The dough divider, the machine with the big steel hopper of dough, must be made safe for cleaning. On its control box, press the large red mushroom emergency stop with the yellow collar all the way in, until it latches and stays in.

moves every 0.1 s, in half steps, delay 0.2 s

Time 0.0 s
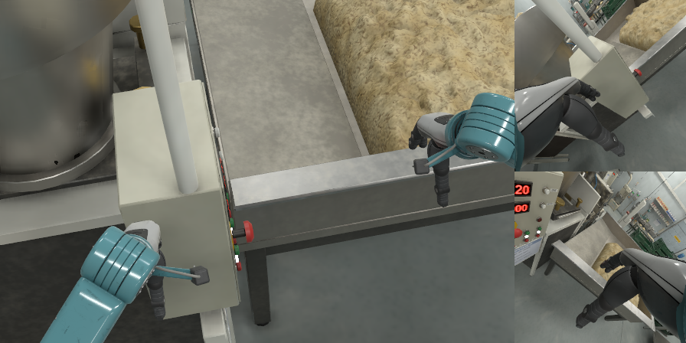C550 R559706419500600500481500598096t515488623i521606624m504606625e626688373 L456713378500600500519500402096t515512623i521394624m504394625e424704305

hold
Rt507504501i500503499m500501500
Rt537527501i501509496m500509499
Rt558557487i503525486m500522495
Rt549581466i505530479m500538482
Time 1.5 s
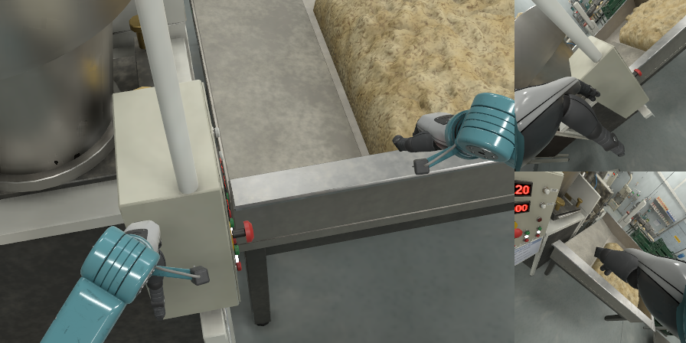C550 R559706419500600500481500598000t547576588i516573629m504558606e626688373 L456713378500600500519500402096t515512623i521394624m504394625e424704305

Rt492490496i500496499m501498493
Rt496497497m500499497
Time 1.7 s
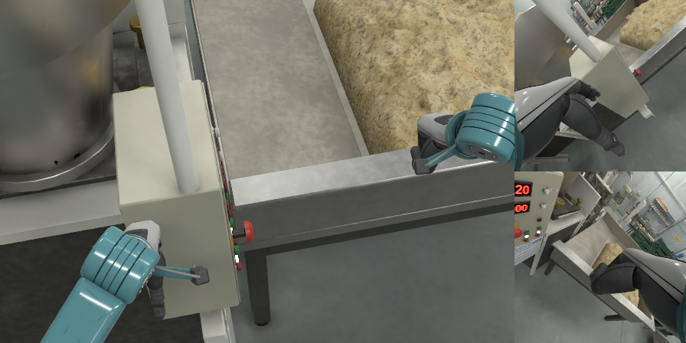C550 R559706419500600500481500598000t531556585i516555627m506545583e626688373 L456713378500600500519500402096t515512623i521394624m504394625e424704305

R495508502497504505500t497497498m500500496
R487520505495510515500i500497499
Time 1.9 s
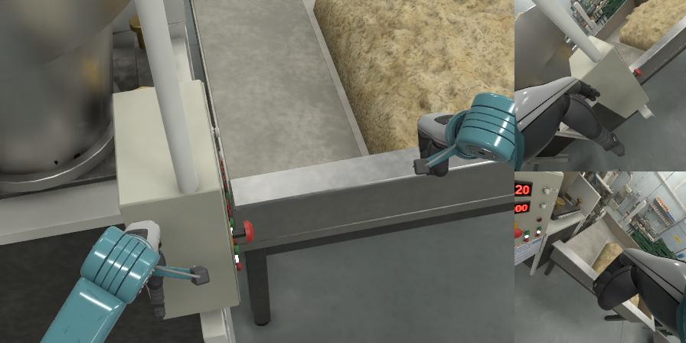C550 R559706419500600500481500598000t524547582i516553626m506543577e626688373 L456713378500600500519500402096t515512623i521394624m504394625e424704305

R477534511490516524500i501496499
R468544515489518530500
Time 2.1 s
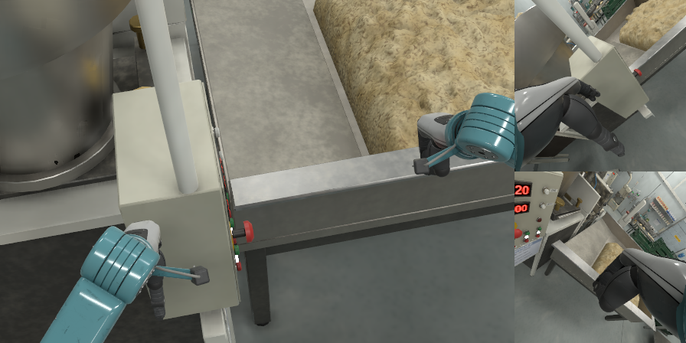C550 R558706419499600499482500598000t523546581i517552626m506543576e626688373 L456712378500600500519500402096t515512623i521394624m504394625e424704305

R459554516489520532500
R454560516489520532500
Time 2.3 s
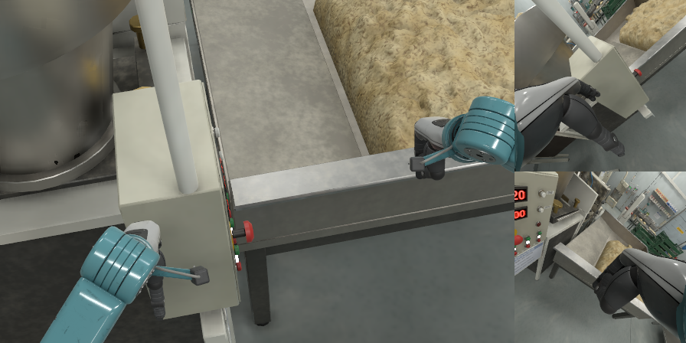C550 R555711421487599495489503599000t521544580i517549625m506544575e626694374 L456713378500600500519500402096t515512623i521394624m504394625e424704305

R452562516489520532500
R450564516489520532500
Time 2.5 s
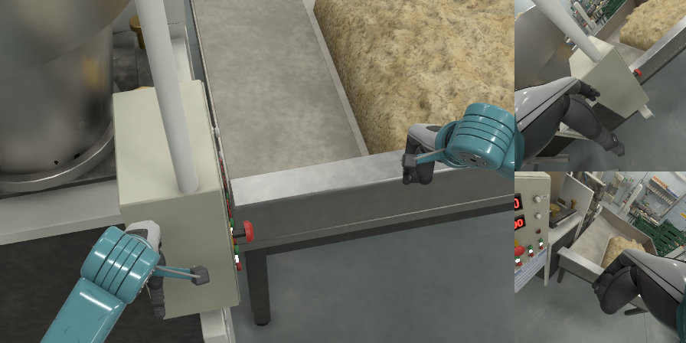C550 R549717422475596493496507600000t521544580i517548625m506544575e625699375 L456713378500600500519500402096t515512623i521394624m504394625e424704305

R448564515489520532500
R448562515489520532500
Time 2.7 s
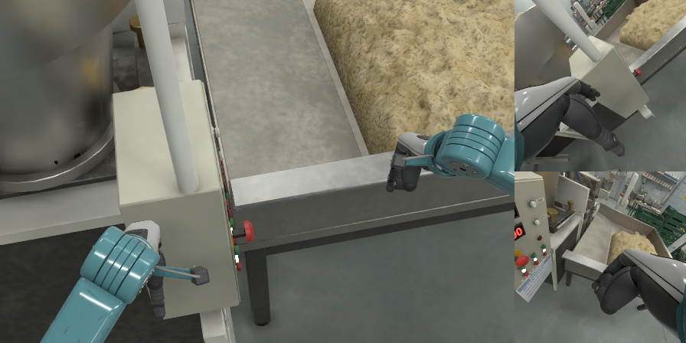C550 R544724424463592491502511599000t521544580i518548625m506544575e623705375 L456713378500600500519500402096t515512623i521394624m504394625e424704305

R447560512489522532500e482548496
R447560512489522532500e481548493
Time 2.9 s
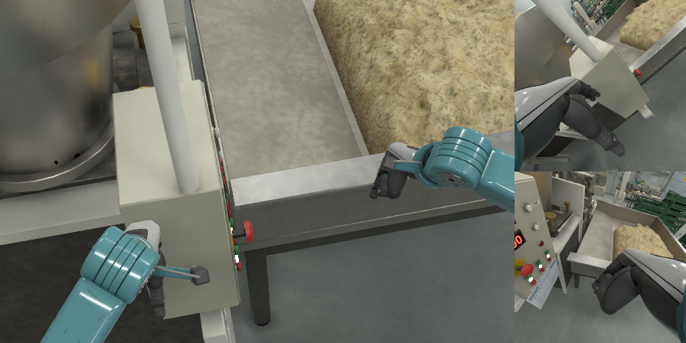C550 R539729425454588490507515599000t521544580i518548625m506544575e622708375 L456713378500600500519500402096t515512623i521394624m504394625e424704305

R444560510489520532500e476550490
R442558509489520532500
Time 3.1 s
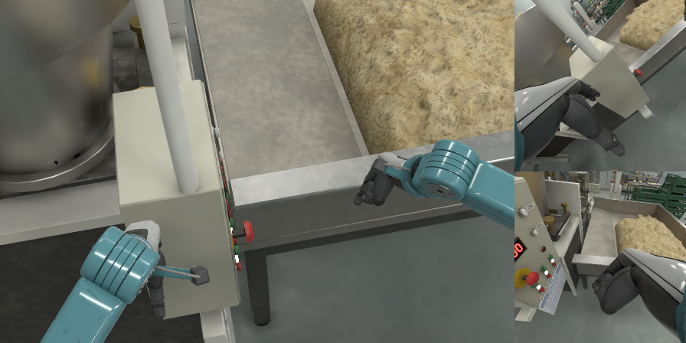C550 R531736427441580491514522597000t521544580i518548625m506544575e618716374 L456713378500600500519500402096t515512623i521394624m504394625e424704305

R438554508489520532500
R437552507490520533500
